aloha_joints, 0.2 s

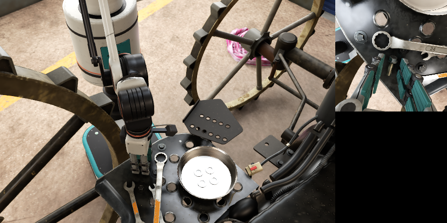R joints 11 50 138 0 90 -67, 696 -130 7, 0 0 -100, 82 -57 0, 36. Torso joints 358. Camera 1165 -289 816, -57 29 -77, 45 89 0
[0.194, 0.867, 2.409, 0.001, 1.569, -1.163, 0.30, 0.358]

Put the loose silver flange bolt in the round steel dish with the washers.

[0.194, 0.867, 2.408, 0.001, 1.569, -1.163, 0.00, 0.358]
